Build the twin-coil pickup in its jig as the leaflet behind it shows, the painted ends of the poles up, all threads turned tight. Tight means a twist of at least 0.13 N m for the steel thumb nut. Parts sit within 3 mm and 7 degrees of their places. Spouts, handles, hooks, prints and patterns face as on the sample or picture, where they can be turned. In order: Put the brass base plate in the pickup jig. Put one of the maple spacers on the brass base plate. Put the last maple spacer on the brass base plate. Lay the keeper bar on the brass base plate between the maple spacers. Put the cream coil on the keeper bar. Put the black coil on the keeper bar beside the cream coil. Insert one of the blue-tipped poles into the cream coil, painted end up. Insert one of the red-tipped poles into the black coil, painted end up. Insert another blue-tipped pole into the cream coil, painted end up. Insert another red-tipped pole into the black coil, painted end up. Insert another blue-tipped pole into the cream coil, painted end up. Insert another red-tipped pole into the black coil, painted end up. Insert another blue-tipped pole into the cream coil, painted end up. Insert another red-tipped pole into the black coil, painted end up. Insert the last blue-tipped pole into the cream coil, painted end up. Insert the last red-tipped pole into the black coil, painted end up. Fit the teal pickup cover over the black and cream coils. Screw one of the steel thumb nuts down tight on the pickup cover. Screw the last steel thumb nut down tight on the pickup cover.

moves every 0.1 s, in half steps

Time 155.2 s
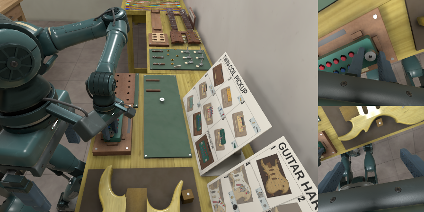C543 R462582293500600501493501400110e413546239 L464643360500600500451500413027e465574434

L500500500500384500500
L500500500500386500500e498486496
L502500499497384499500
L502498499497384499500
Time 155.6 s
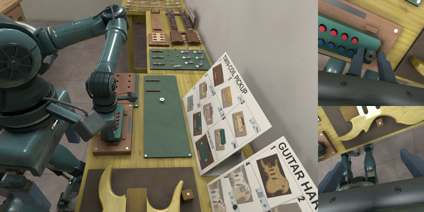C543 R462582293500600500493500400110e413546239 L465643360501600499531499405027e465572434

L500500500498384501500e498488495
L502500499500386500500
L501500497499386498500
L502500499499384498500e497484497
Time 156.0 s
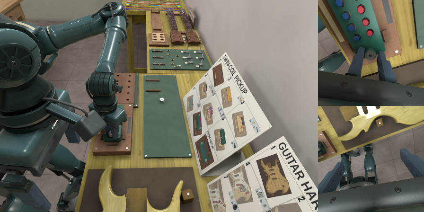C543 R462582293500600500493500400110e413546239 L465643360501600500591499458027e464570433

L501500502498386501500
L500500500498386501500
L500500500499384498500
L501500502499386498500e495478494
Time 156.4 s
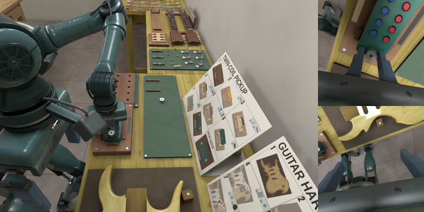C543 R462582293500600500493500400110e413546239 L465643360501600500593499538027e463567432

L500500500499386498500
L500500500498386501500
L500500500498384501500
L500500500498384501500e493478494
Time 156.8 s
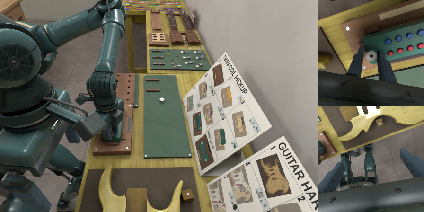C543 R462582293500600500493500400110e413545239 L465643360500600500535500594027e462563432

L500498500499386498500
L500498500499386498500
L500500500500384500500
L500500500498386501500
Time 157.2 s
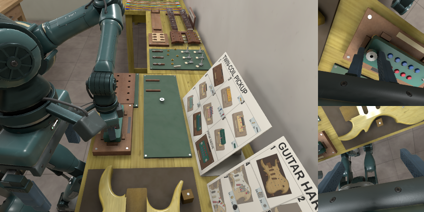C543 R462582293500600500493500400110e413546239 L465643360500600500465500594027e461559430

L500500500498386501500e491474489
L500500500498388501500
L500500500500392500500
L500500500500430500500
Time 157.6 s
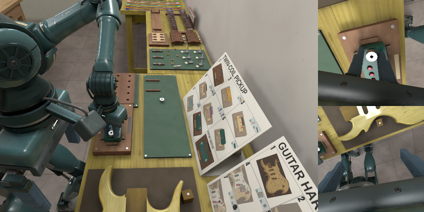C543 R462582293500600500493500400110e413545239 L465643360500600500408500540027e459554427

L500500500500474500500
hold
hold
L500500500500546500487
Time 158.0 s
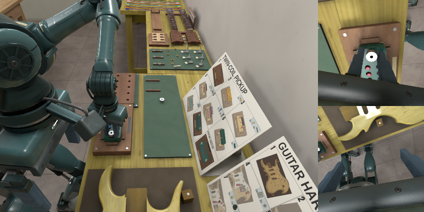C543 R462582293500600500493500400110e413545239 L465643360500600500405500531027e459553427

L500500500502590499500
L500500500502612499500
L500500500500616500500
L500500500501614502500
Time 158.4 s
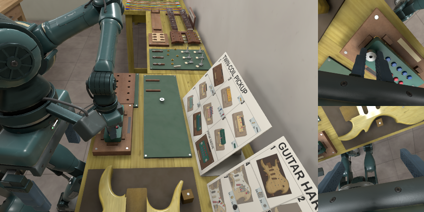C543 R462582293500600500493500400110e413546239 L465643360500600500446501584019e461558430

L500500500503616501494e506516508
L500500500502614499500
L500500500502616499500
L500500500502614499500
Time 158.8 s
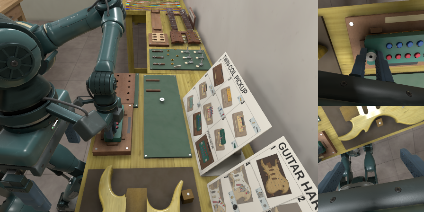C543 R462582293500600500493500400110e413546239 L465643360500600499536501593019e462562431

L500500500502616499500
L500500500502614499500e503512503
L500500500502616499500
L500500500502614499500
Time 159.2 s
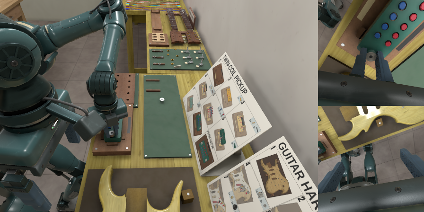C543 R462582293500600500493500400110e413545239 L465643360500600499593500538019e463566433

L500500500502616499500
L499500498502616499500e504512498
L499500498502614499500
L499500498503614501500
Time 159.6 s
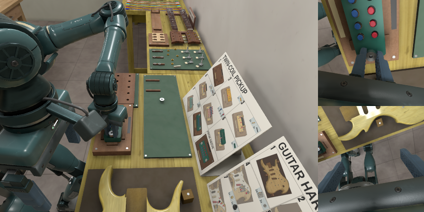C543 R462582293500600500493500400110e413546239 L465643360501600500594499467019e464569434

L499500498501614502500
L499500498501614502500e503510501
L499500498501614502500
L499500498503614501500
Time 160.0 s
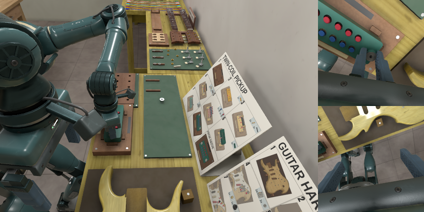C543 R462582294500600500493500400110e413545239 L465643360501600499531499405019e464572434

L499500498503616501500
L499500498503614501500e502508499
L499500498503614501500
L499500498503614501500
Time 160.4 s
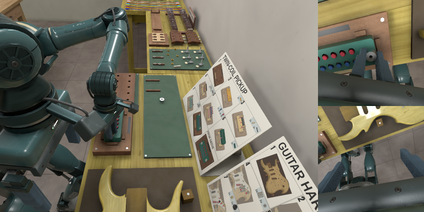C543 R462582293500600501493500400110e413546239 L465643360500600499451500413019e465574435

L499500498502616499500e503510501
L499500498502616499500
L499500498502606499500
L499500498502570499500
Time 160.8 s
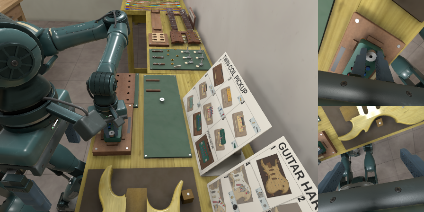C543 R462582294500600500493500400110e413546239 L465643360500600499406500465019e465577435

hold
L500500500500504500500
hold
hold
L499500498500454500510e499488498
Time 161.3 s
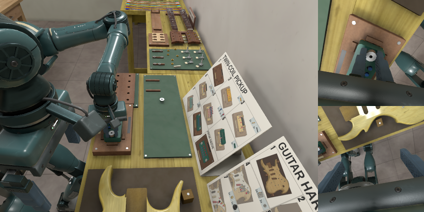C543 R462582293500600500493500400110e413546239 L465643360500600500403500477019e465577435

L499500498500408500508
L500500500499386498500
L501500502499386498500
L500500500497386499500e497486499
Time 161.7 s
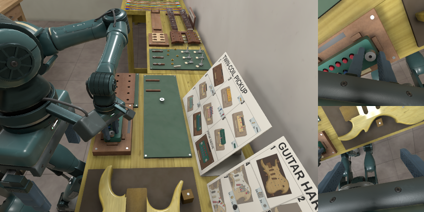C543 R462582293500600500493500400110e413546239 L465643360501600500442500418027e465575434

L500500500498386501500
L500500500498384501500
L500500500500384500500e498488496
L500500500499386498500
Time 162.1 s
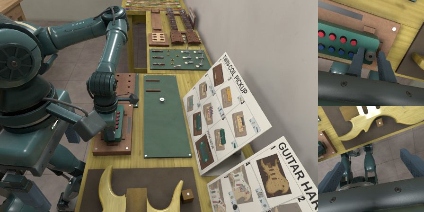C543 R462582293500600500493500400110e413545239 L465643360500600500511500401027e465573434

L500500500499386498500
L500500500498386501500e497486497
L500500500498386501500
L500498500499386498500
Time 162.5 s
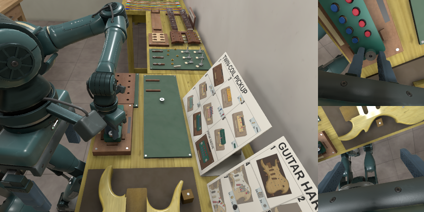C543 R462582293500600500493500400110e413546239 L465643360500600500585500448027e464570433

L500500500499384498500
L500500500497386499500e496484495
L500500500498384501500
L500498500500384500500
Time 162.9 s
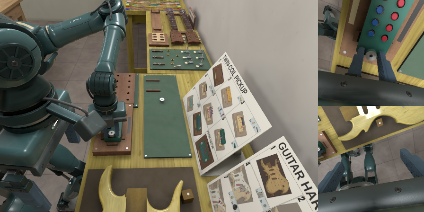C543 R462582293500600500493500400110e413546239 L465643360500600500596500528027e463567433

L500500500500386500500e496480495
L500500500497386499500
L500500500497386499500
L500500500500386500500
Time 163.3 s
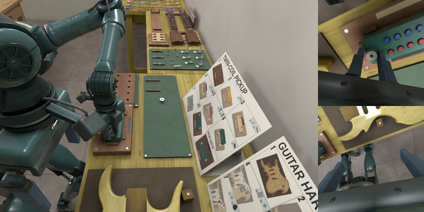C543 R462582293500600500493500400110e413546239 L465643360500600499545501589027e462563432

L500500500500386500500e494478492
L502500499499386498500
L500500500497386499500
L500500500498386501500
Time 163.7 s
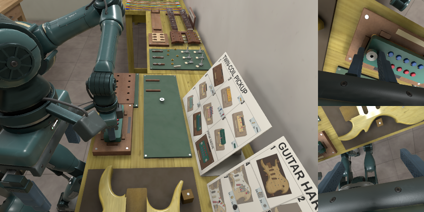C543 R462582293500600500493500400110e413546239 L465643360501600500475500597027e461559430

L500500500498386501500e491474489
L500498500500386500500
L500498500500392500500
L500500500500430500500
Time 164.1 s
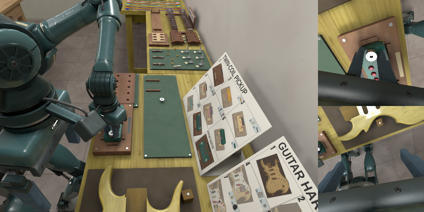C543 R462582293500600501493501400110e413546239 L465643360500600500408500540027e459554427

L500500500500472500500
L500500500
hold
L500500500500510500487
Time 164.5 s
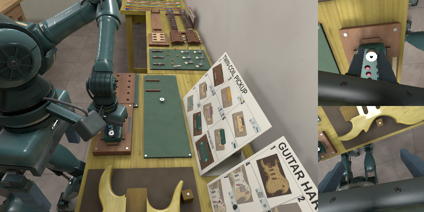C543 R462582293500600500493500400110e413546239 L465643360500600500404500528027e459553427

L500500500500546500500
L500500500500588500500
L500502500500610500500
L500502500500616500500
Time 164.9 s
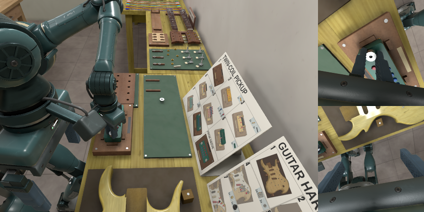C543 R462582293500600500493500400110e413546239 L465643360500600500431501572019e460557429

L500502500503616501494e507516510
L500502500503614501500
L500502500503616501500
L500502500502616499500
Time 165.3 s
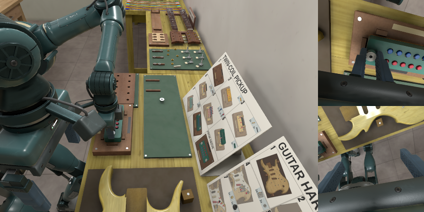C543 R462582293500600500493500400110e413546239 L465643360500600500506500600019e462561431

L500502500503616501500
L500502500503614501500e505516506
L500502500503614501500
L502502499502616499500
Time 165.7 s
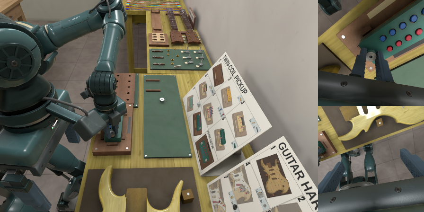C543 R462582293500600500493500400110e413546239 L465643361500600499577500564019e463565433

L502502499502616499500e504516500
L502502499502614499500
L499502498502614499500
L499502498502614499500e504510498
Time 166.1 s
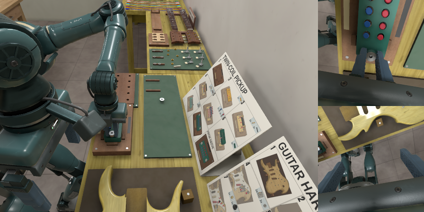C543 R462582293500600500493500400110e413546239 L465643361500600499599500487019e464569434

L499502498502616499500
L499502498502616499500
L499502498502616499500
L499502498503616501500
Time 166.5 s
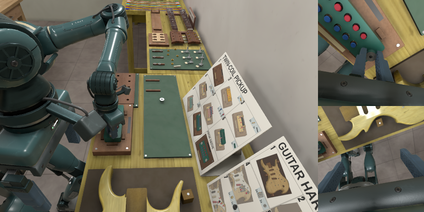C543 R462582293500600500493500400110e413545239 L465643360500600499557499418019e464572435

L499504498503614501500e503508497
L499504498503616501500
L499504498503616501500
L499504498503614501500
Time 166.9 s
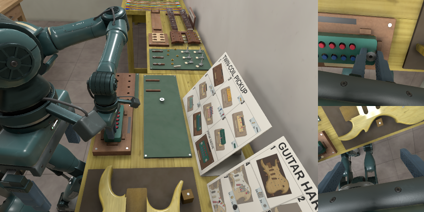C543 R462582293500600500493500400110e413546239 L465643360500600499479499402019e465574435

L497504499503616501500e503508501
L498504501503616501500
L498504501503614501500
L498504501503608501500
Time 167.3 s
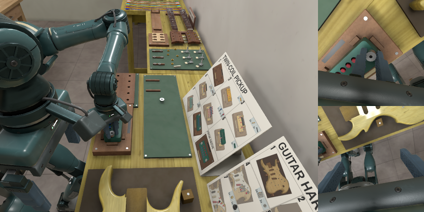C543 R462582293500600500493500400110e413546239 L465643360500600499414500449019e465576435

L498504501502570499500e501500493
hold
L500504500502504499500
hold
